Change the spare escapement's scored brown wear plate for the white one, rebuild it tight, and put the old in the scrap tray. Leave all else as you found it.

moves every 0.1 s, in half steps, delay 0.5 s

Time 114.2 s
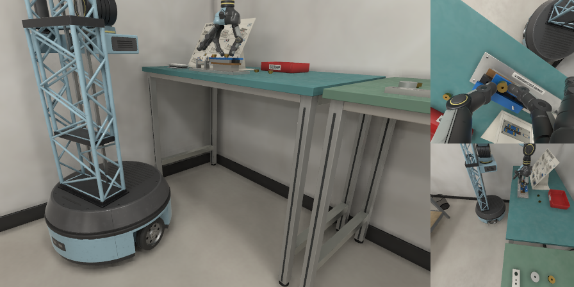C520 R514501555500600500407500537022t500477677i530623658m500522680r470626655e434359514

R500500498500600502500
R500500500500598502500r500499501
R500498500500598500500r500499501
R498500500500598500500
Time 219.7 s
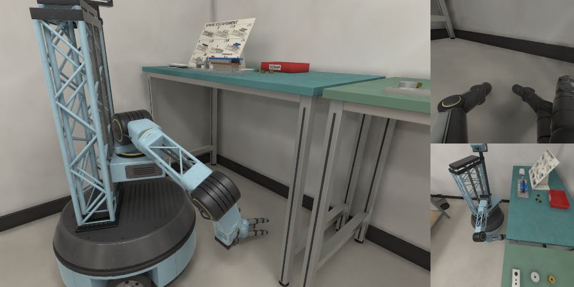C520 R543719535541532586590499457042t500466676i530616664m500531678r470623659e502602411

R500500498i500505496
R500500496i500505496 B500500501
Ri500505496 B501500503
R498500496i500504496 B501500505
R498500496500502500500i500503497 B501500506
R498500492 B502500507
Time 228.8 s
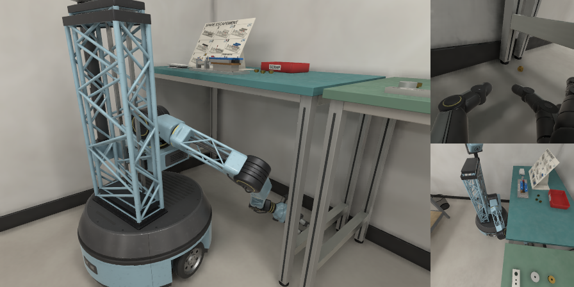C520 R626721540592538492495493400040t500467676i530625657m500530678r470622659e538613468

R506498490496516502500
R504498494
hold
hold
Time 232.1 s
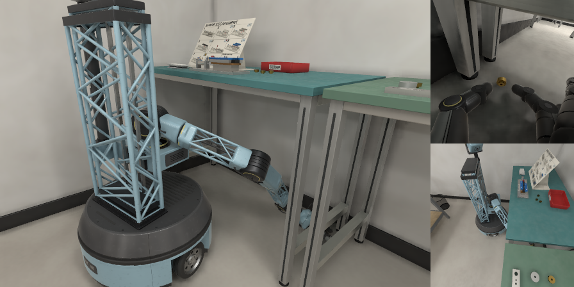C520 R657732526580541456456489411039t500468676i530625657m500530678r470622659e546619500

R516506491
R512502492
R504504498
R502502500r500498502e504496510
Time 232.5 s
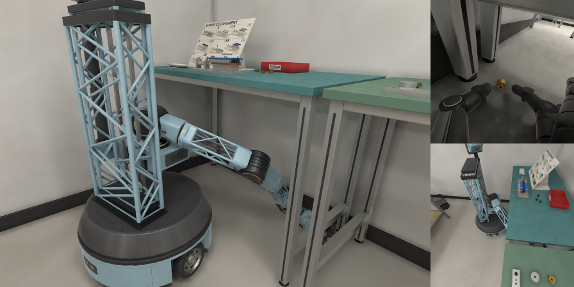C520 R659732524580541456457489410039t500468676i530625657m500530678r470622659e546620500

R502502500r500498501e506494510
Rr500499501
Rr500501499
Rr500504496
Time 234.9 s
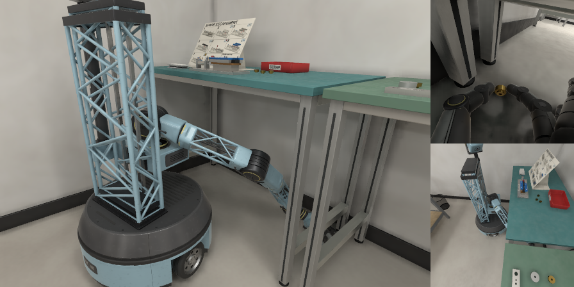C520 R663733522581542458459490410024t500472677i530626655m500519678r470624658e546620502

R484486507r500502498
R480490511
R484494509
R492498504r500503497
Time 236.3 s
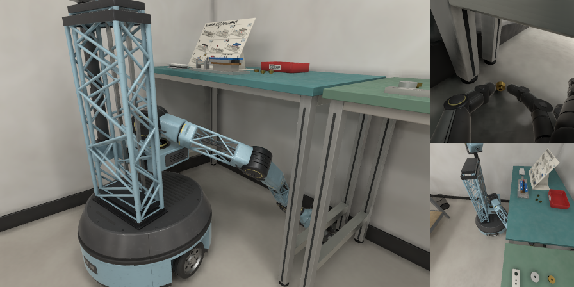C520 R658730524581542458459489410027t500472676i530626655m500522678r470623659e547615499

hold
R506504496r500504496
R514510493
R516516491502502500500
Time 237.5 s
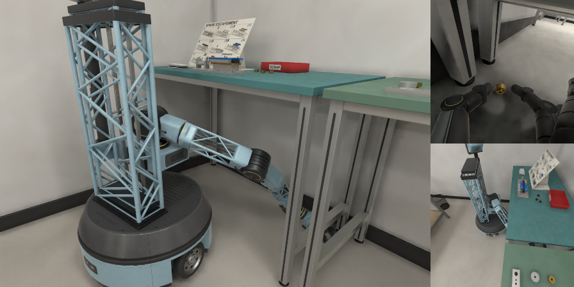C520 R662733522580543458458490410035t500470676i530626655m500528678r470623659e546618501

R502500500
R504500500
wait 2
Rr500504496
hold
Rt500509500m500494501
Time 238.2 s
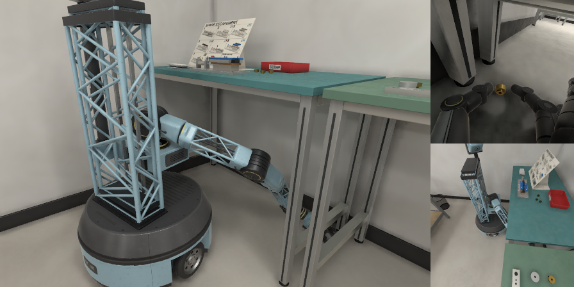C520 R663733522580542458458490410035t500470676i530626655m500528678r470623658e546619502

Rr500502498
Rm500494501r500501499
Rt500505500m500494500
Rm500495499
Rt500504499m500494498r500503497
Rt500505499m500492497r500504496
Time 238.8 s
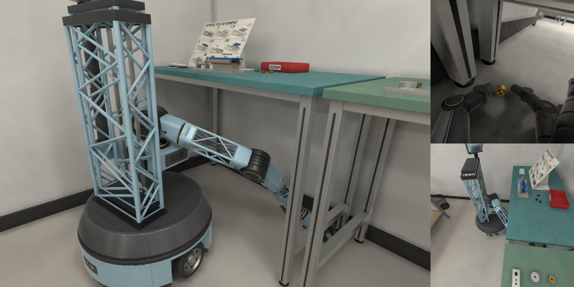C520 R663733522580542458458490410027t500475676i530626655m500525679r470624658e546619502

Rt500506498m500489496
Rt500507498m500489496r500505495
Rt500507497r500503497
Rr500502498
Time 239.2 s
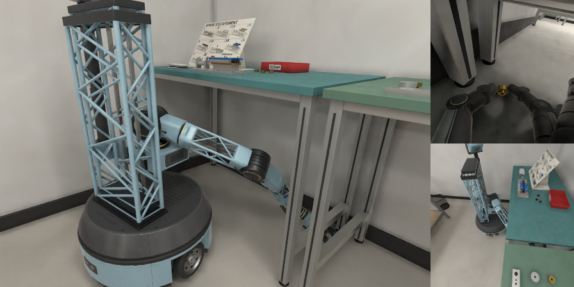C520 R663733522580542458458490410020t500478676i530626655m500521679r470623659e546619502

hold
hold
R500498500
R500494500
R498490502
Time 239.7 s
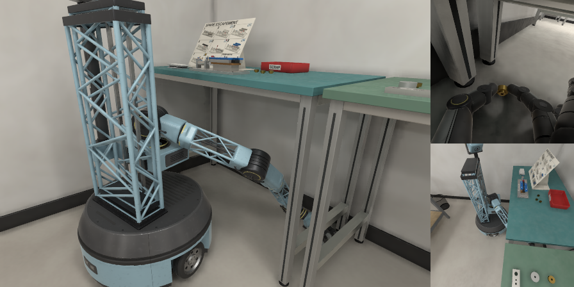C520 R663733522580542458458490410018t500479676i530626655m500521678r470624658e546619502

R494490504
R488490508
R480488509
R473488515t500497501m500502501r500502498
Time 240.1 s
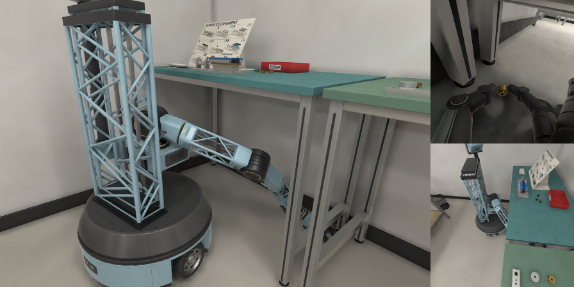C520 R663733522580542458458490410017t500480675i530626655m500520678r470623659e546619502

R471490515t500493503m500508503
R480494511500500498500t500494502
R490496504t500498501m500503501r500503497
Rr500504496
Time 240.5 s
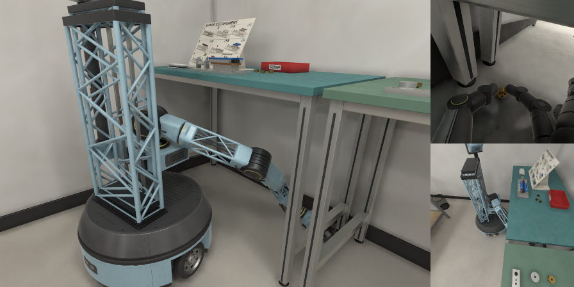C520 R661731523580542458458490410009t500482675i530626655m500515676r470623659e547617501

Rm500499500
hold
Rm500499500
Rt500491500m500506500
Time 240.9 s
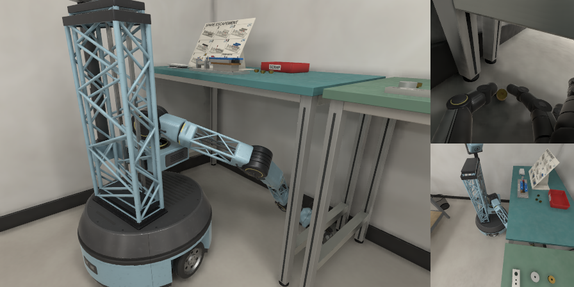C520 R656729526581542458458491410019t500478676i530626655m500520679r470622660e548614499

Rm500506499
hold
Rm500506500
hold
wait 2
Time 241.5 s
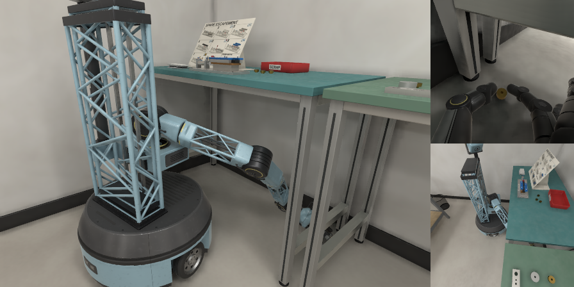C520 R656729526581542458458491410023t500476676i530626655m500521678r470622660e548614499

hold
hold
hold
R502506494r500506494
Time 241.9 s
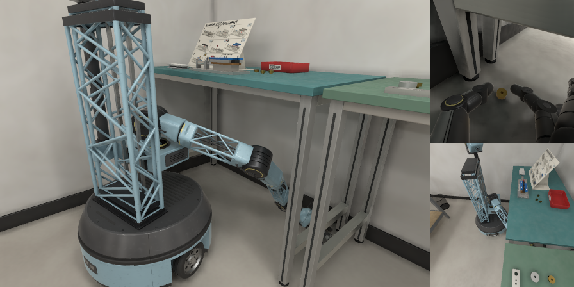C520 R656729526581542458458491410036t500470676i530626655m500528678r470622660e548614499

R502512490
R502516490
R504514494
R504512498
R500508500
hold
R500502500
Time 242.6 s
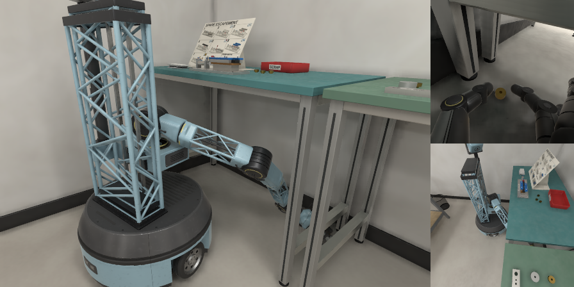C520 R656731524581542458458491410036t500470676i530626655m500528678r470623659e547615499

Rr500506494e496506496
hold
Rr500506494
Rr500506494
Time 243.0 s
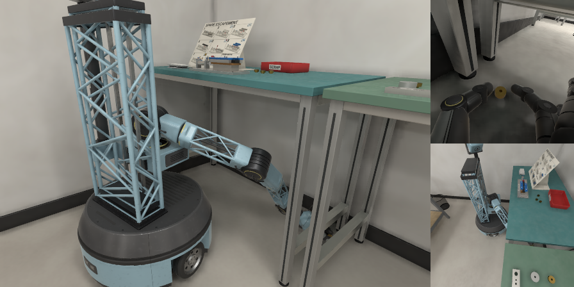C520 R657733524581542458458491410036t500470676i530626655m500528678r470623658e547617500

Rr500506494
R500500502
Rr500500499
R500498502r500497503
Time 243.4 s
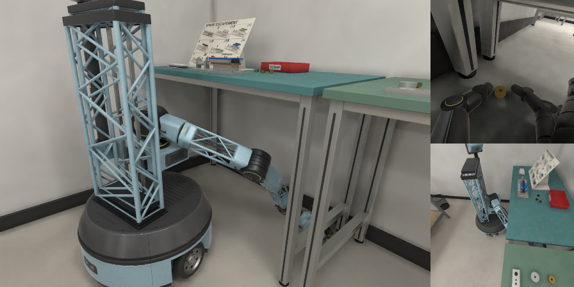C520 R657733524580542458458490410036t500470676i530626655m500528678r470625656e546618500

Rr500497503
Rr500501499
Rr500501498
Rt500511500m500489500
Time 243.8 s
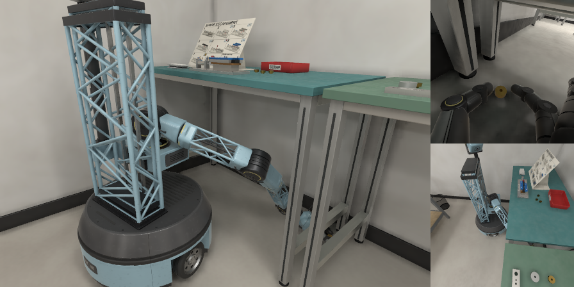C520 R657733525581542458458491410036t500470676i530626655m500528678r470630652e546618500

Rm500490501r500502498
Rm500490500r500506494
Rt500506499m500493499r500506494
Rt500506499m500489498r500506494
Rt500509498m500486497
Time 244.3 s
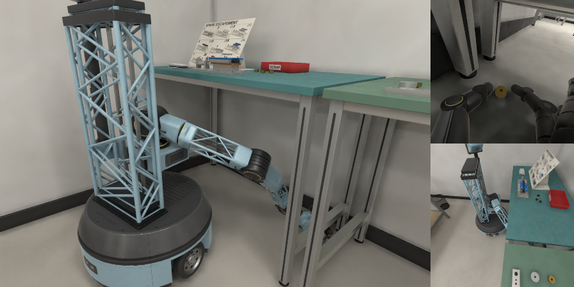C520 R657733525581542458458491410035t500470676i530626655m500528678r470624657e546618500

Rt500511497r500502498
Rt500512496m500484495
Rt500513495m500482493
Rt500513495r500500499
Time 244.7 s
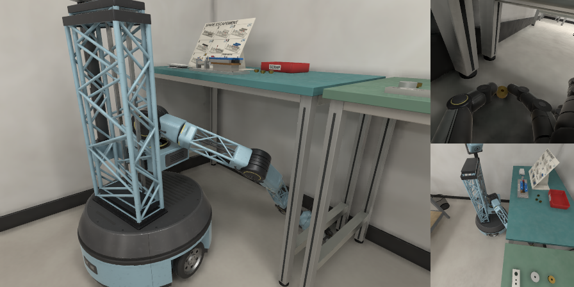C520 R657733525581542458458490410019t500478677i530626655m500520679r470625656e546618500

hold
hold
R496506502t500492502m500504501r500504496
R496504500t500488503m500506501
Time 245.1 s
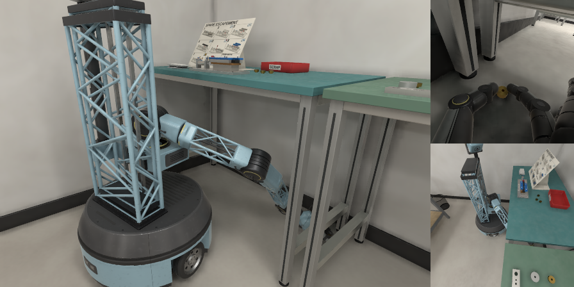C520 R657733524581542458458491410015t500481676i530626655m500519680r470627655e546618500

R496500500t500484503m500507501
R498498500t500492502m500506501
R500494502t500502500m500501500
R500490500t500507499m500497500
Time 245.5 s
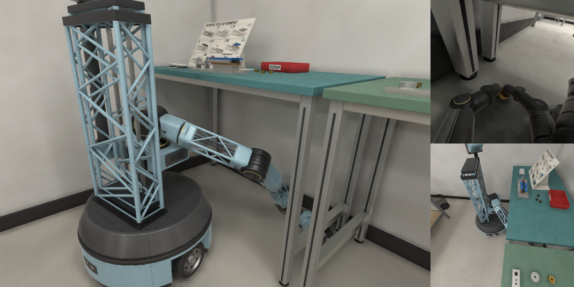C520 R657732525581541458458491410003t500486675i530626655m500512678r470623659e546617500

R500488500t500507498m500495499
R500488500
R500490500t500503499
hold
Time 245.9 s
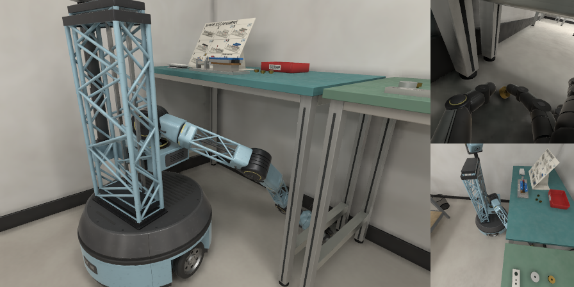C520 R657732525581542458458491410023t500473677i530626655m500519679r470624657e547617499

R500498500
hold
hold
hold
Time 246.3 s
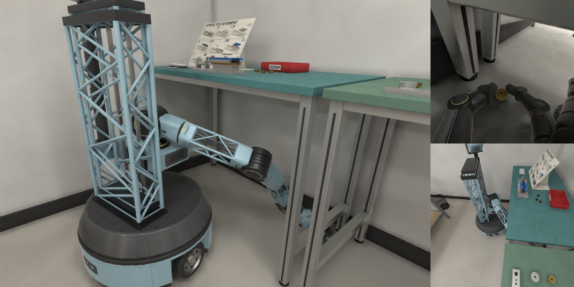C520 R657730525581542458458491410013t500480676i530626655m500516678r470624657e547615498

Rt500498500m500503500
hold
hold
hold
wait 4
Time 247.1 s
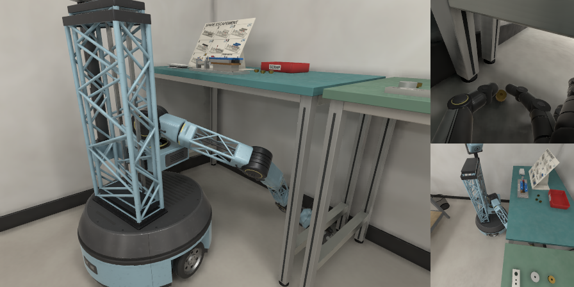C520 R657729525581542458458491410015t500480676i530626655m500518678r470624657e547614498

hold
R508498492498500502500
R517500485496498502500
R521502483
R519510487
R514512493
R506516496
R502514498
R500512500
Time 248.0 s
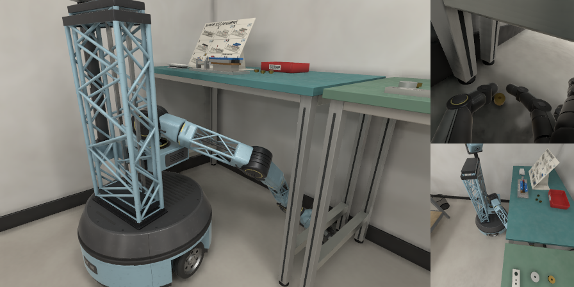C520 R659729522581542458459489410016t500479676i530626655m500518678r470624657e547614498

R498506500
R496502502
R492500504
R490500506
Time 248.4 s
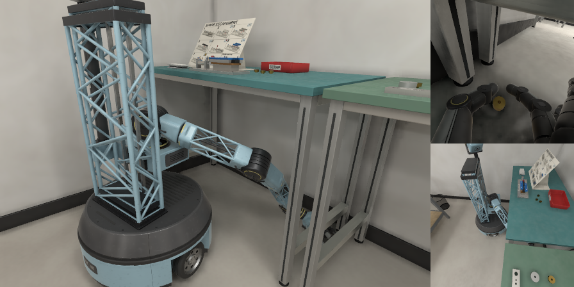C520 R661733521581542458459489410016t500479676i530626655m500518678r470624657e546618500

R488500508500498502500
R488498508
R486498507500496500500
R484500507
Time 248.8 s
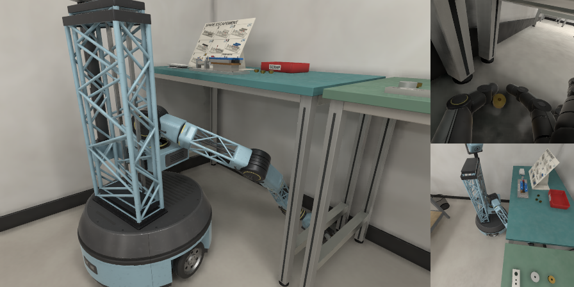C520 R661733521581542458459489410016t500479676i530626655m500518678r470624657e546618501

R480500509500496500500
R478500511
R475500513500498500500
R473500515500496500500e498500488
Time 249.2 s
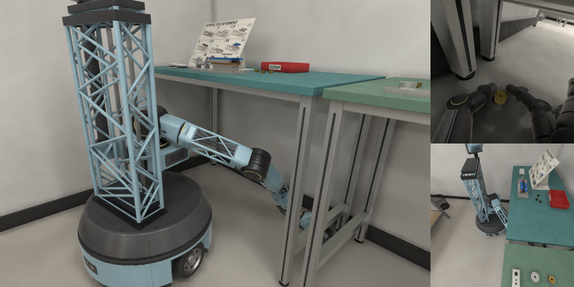C520 R658733523581542459460488409016t500479676i530626655m500518678r470624657e547617500

R471500515
R471500515500496500500
R471500517
R471500515500498500500
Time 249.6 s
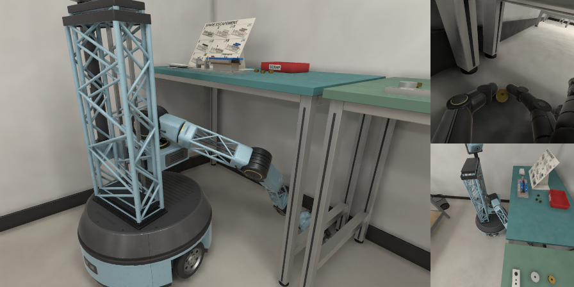C520 R654733525582542461462488408016t500479676i530626655m500518678r470624657e547616498

R471500515500496500500
R471500515
R473500515500496498500
R473500515
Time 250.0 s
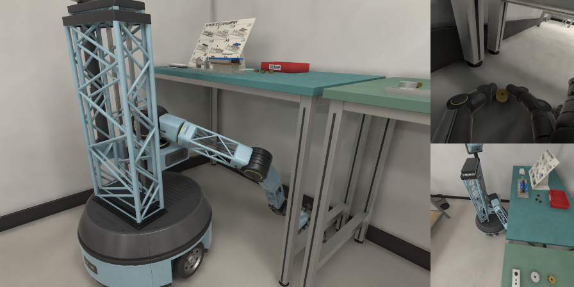C520 R648733528583542463465488407016t500479676i530626655m500518678r470624657e547615496

R478500509500498500500
R482500509500496500500
R488500508
R492500506500496500500
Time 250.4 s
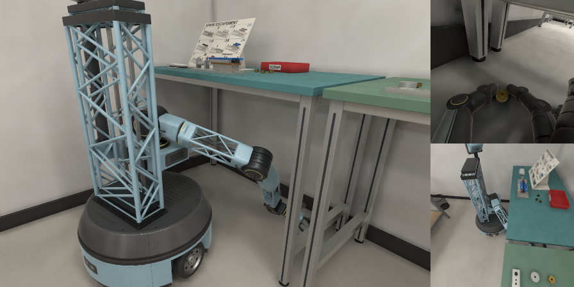C520 R641733532584542466467489406016t500479676i530626655m500518678r470624657e547613494

hold
R498500500500498500500
R498500502500498500500
hold
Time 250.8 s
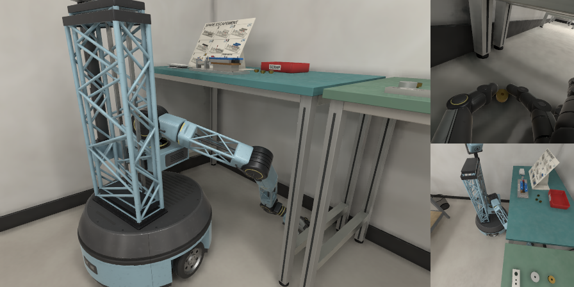C520 R637733534585542468469489405016t500479676i530626655m500518678r470624657e547613494

hold
hold
R494500502500498500500
R488500504500494500500
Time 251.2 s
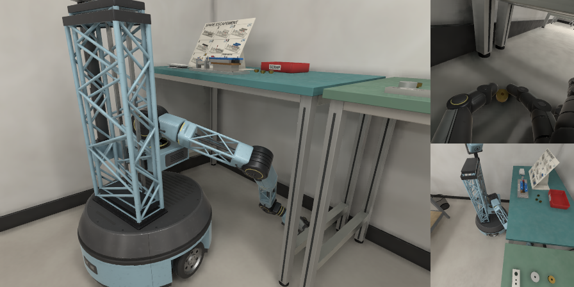C520 R637733534585542469471489405016t500479676i530626655m500518678r470624657e547612493

R478500505500490500500
R472498507500486500500
R462498509500482500500m500500499e497488472
R456500508500480500500
R452502508500478500500m500501500
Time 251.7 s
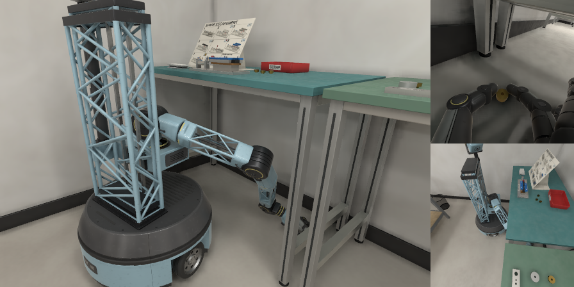C520 R636734535586542470472489405016t500479676i530626655m500519678r470624657e547612493

R452500506500478500500m500500501
R452500504500478500500r500503497
R452500504500478500500m500499500
R452500502500478500500
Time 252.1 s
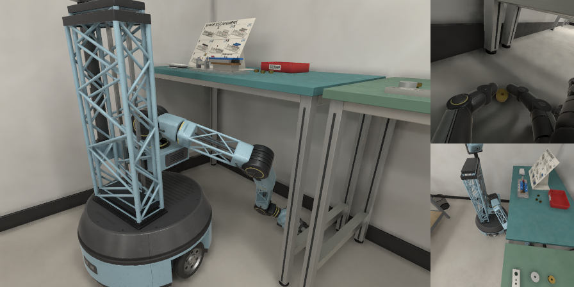C520 R628733537589542481485488402016t500479676i530626655m500519678r470624657e546609488

R452498498500478500500
R452500494500478500500m500499499
R452500494500478500500m500498499
R452500494502478500500t500501500m500499499
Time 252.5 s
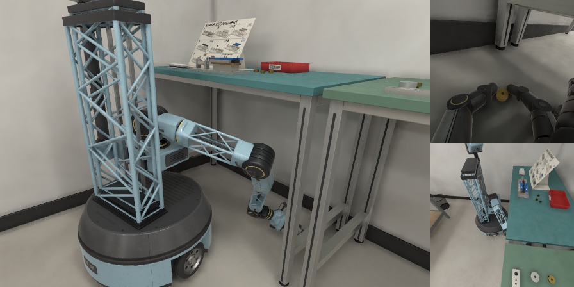C520 R619733538590542493498488401017t500479676i530626655m500519679r470624657e546606484

R452500492502478498500m500499500
R452500488500478498500
R452500488500478500500m500500501
R455500484500478500500e489488470
